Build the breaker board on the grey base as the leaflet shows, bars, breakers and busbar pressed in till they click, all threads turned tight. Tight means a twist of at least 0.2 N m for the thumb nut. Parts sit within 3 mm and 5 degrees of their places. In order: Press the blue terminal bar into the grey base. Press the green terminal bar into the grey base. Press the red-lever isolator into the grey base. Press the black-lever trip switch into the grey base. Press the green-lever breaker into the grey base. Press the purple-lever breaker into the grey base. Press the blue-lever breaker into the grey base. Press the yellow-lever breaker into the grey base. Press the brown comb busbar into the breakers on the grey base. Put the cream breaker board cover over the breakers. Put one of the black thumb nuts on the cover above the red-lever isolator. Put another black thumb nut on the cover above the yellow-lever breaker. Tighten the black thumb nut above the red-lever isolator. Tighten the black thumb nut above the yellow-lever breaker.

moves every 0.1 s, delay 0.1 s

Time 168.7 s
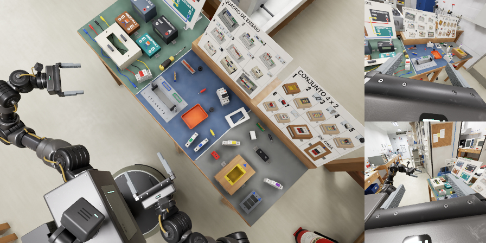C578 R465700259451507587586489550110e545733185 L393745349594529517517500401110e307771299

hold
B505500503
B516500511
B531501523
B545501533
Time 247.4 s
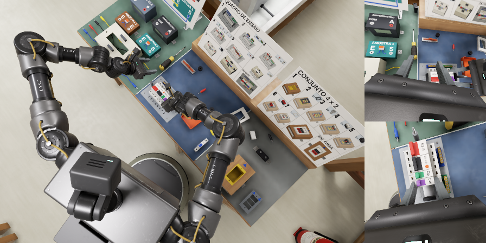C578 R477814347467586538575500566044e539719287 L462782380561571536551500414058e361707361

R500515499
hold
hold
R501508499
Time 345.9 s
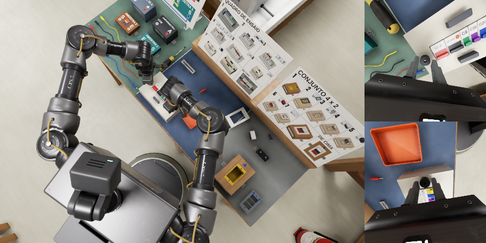C578 R488808334500600500434500425031e525713293 L457808371500600499507499400031e405706368

R500500500500449500500 L500500500501444500500
R500500500500449500500 L500500500500444500500e497508500
R500500500500450500500e499493501 L500500500500444500500
R500499499500450500500e502499500 L500500499500444500500e498508499
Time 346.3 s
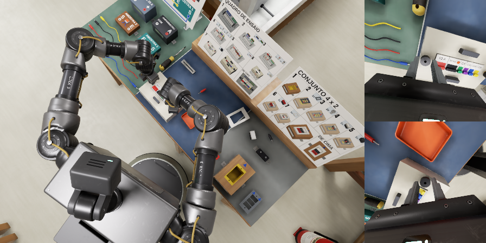C578 R489808334500600500498500400031e523708293 L457808371500600500574499433031e403710368

R500500499500450500500e502502498 L500500499500444501500
R501498500500449500500e500499500 L501499500500444500500
R500502499500448500500e499501500 L500502499500444500500
R500500500500449500500e501499500 L499500500500444500500e497505499
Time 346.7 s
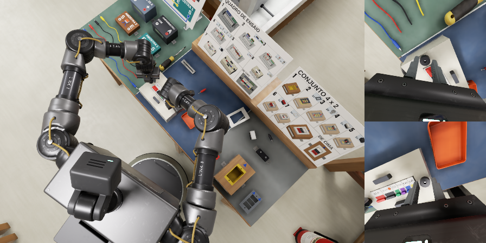C578 R489808334500600500562500421031e523708293 L457808371500600500600500503031e402713367

R499499501501449500500e501498500 L499499500500443500500e500500500
R500500500500449500500e500501500 L500500500500444501500
R501500499500449500500 L501500499500444500500e501501500
R500500499500450500500e501500500 L501500499500444500500e502498500
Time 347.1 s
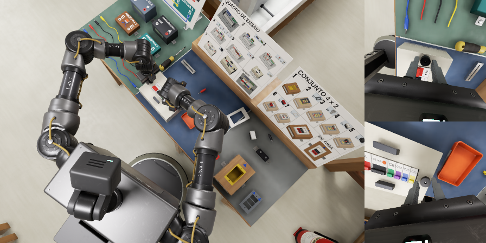C578 R489808334500600500598500480031e523707293 L457808371500600500569500572031e401715367

R500499500500449500500e501501499 L500500500500444500500
R499500500500449500500e501502500 L499499500500444500500e501499500
R501500500500449500500e500499500 L500499500500444500500
R500500500500449500500e500501500 L500500500500444500500
